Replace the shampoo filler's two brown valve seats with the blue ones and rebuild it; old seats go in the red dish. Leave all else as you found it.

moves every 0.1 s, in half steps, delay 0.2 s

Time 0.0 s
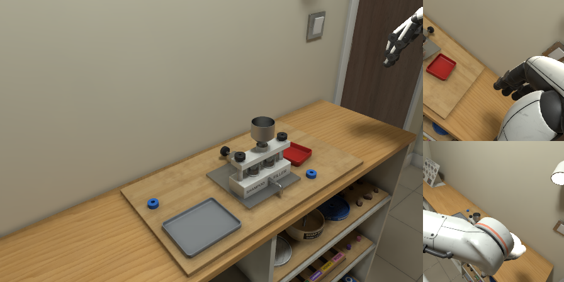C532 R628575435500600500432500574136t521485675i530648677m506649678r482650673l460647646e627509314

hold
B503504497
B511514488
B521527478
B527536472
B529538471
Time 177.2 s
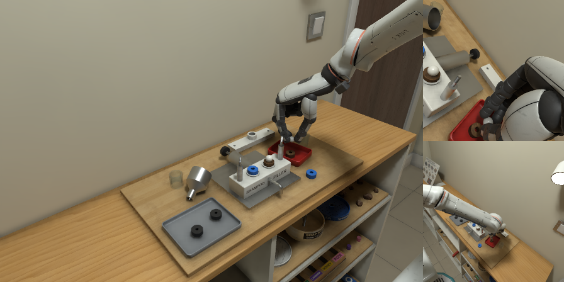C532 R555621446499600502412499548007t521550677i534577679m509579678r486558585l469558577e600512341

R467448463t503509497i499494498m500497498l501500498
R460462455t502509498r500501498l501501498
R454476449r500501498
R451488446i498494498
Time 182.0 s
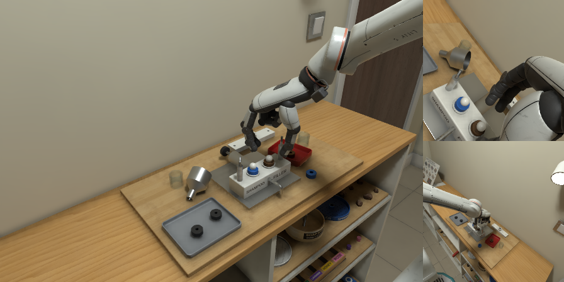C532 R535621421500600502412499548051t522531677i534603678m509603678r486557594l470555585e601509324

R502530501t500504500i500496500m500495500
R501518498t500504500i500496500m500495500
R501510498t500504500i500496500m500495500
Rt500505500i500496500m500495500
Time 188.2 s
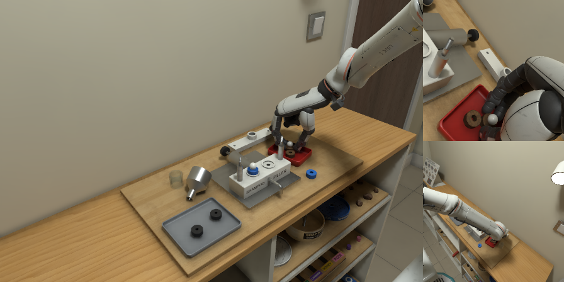C532 R557640455500600504412498547019t521546676i534586677m509586677r486561580l469559572e599518357

R501500498500502500500t501509498i499496499m500495498
Rt500503499i500499499m500498499
Rt500499500i500501500m500501500
Rt500499500i500501500m500501500
R501498498500498500500t500499500i500502500m500502500
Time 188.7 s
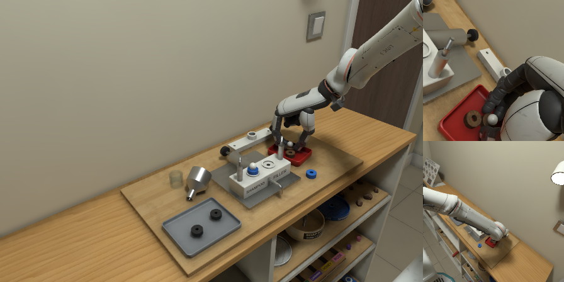C532 R557640455499600504412497548021t521545677i534587677m509587677r486561580l469559572e599517356

Rt500499500i500502500m500503500
R501492498t500499500i500502500
R501486498i500501500m500502500
R501476498t500499500r500499502l501498503
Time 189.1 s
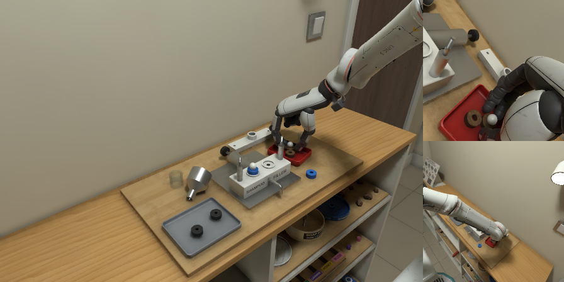C532 R558640455499600504412497547024t521543677i534589677m509589677r486561580l469559572e599517356

R501468498i500501500m500501500r500499505l500498505
R499460497i500501501r500496507l501496506
R501458498r500498509l501498507
R501472498r500500505l500500505
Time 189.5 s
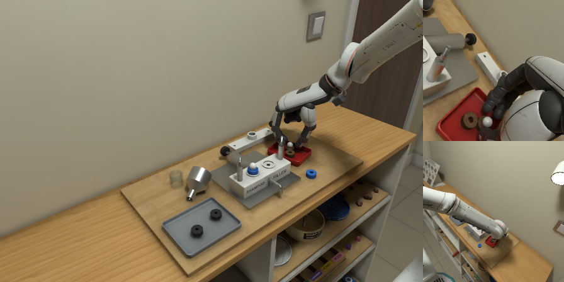C532 R558634455499600504412497547026t521543677i534590677m509590677r486559583l469557576e600516353

Rr500500506l500501504
Rr500500503l501500503
Rr500500503l501500502
R501498498500502500500t500497500i500503500m500503501r500500501l501500502
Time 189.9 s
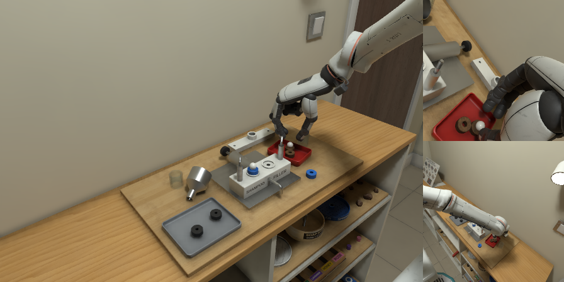C532 R558630455499600504412497547027t521543677i534590678m509591677r486557592l469556582e600515351

R502500492500510500500t500491500i500508500m500508501l500500501
R505500482500520500500t500491500i500509500m500509500
R507500470499532502500
R510500463499542502500
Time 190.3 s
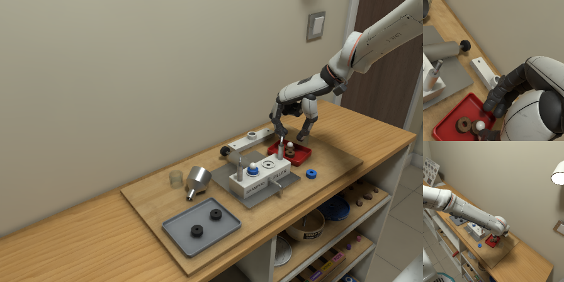C532 R558630453500600504416498554041t521535677i534597678m509598678r486557594l470556585e600514348

R511500461500544500500
R510500463500542500500
R509502464498540499500
R509502469498534499500
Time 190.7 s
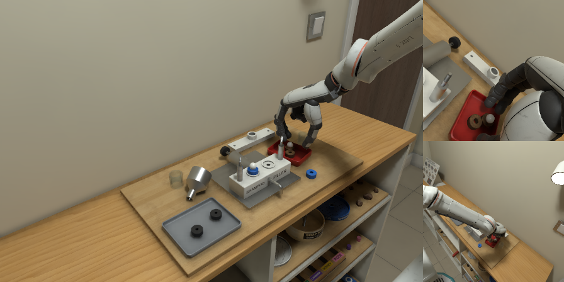C532 R560630446499600504435497576045t521533677i534600678m509600678r486557593l470556585e601510335

R505502478500526500500
R505502482499520497500
R506502485499518497500
R506500485498518499500
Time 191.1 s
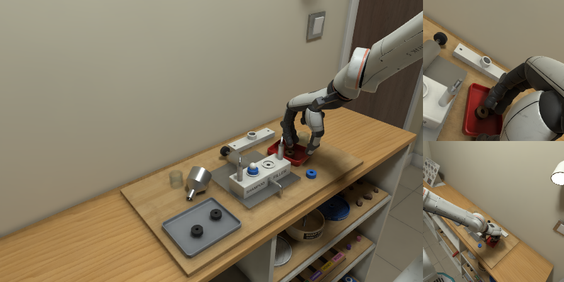C532 R561631440500600503456497590046t521533677i534600678m509600678r486557593l470556585e601509328

R505502482498518499500
R506502485500518500500
R506502483500520500500
R506500483500520500500
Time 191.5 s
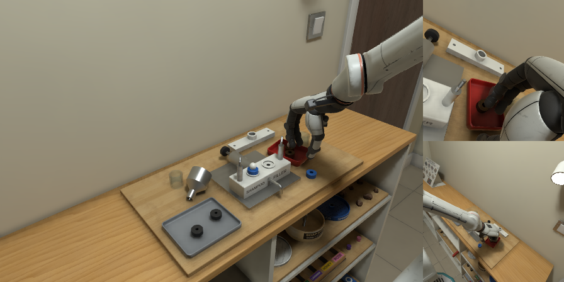C532 R562631436500600503469498595046t521533677i534600678m509600678r486557593l470556585e602509324

R505500482498520499500
R506500485498522499500
R506502485500522500500
R506504483500520500500
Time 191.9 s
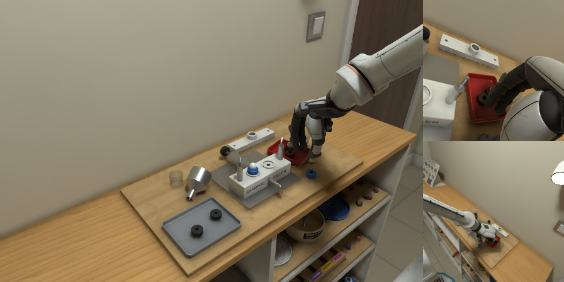C532 R563631433500600502482498598046t521533677i534600678m509600678r486557593l470556585e603509320

R505502482498520499500
R506502480498524499500
R507506472498534499500
R507508472500538500500
